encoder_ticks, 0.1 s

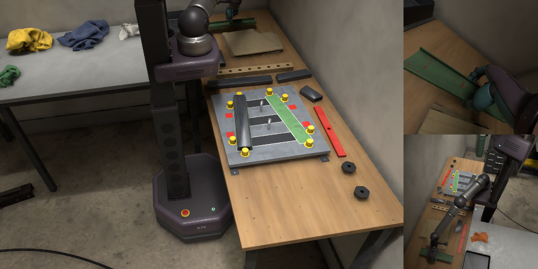R joints -65 84 -5 36 39 30 -52, 340 701 897, 0 1 -100, 2 100 1, 53, tips 15 13 125, 24 80 125, 7 80 125, -9 40 59, -21 40 53. Torso joints 829. Base. Camera -30 -1179 1804, 5 72 -70, 99 -13 -6
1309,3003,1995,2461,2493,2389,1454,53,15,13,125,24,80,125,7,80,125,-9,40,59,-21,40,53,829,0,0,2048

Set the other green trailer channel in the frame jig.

1334,2912,2037,2627,2511,2312,1400,38,17,47,116,22,62,122,6,63,121,-9,41,57,-21,41,52,829,0,0,2048
